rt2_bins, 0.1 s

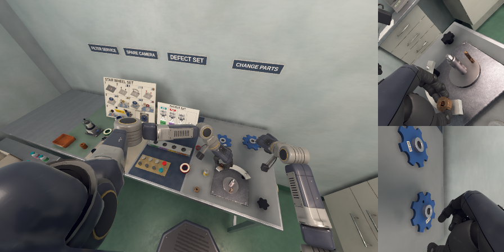R 602 -245 992, 42 -38 -83, 67 74 0, 24, tips 15 20 124, 16 73 126, 6 44 74, -10 40 66, -21 39 59. L 448 -43 953, 2 -5 -100, 15 99 -5, 17, tips 16 -31 124, 24 -64 125, 7 -63 125, -11 -43 56, -22 -42 51. Base. Camera 110 24 1575, 65 21 -73, 31 -95 0

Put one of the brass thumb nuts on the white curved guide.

0 128 128 128 128 128 128 192 128 128 128 128 128 128 128 128 128 128 128 128 128 128 128 128 128 129 131 129 92 249 129 126 127 128 129 127 127 130 127 128 128 128 128 128 128 128 128 128
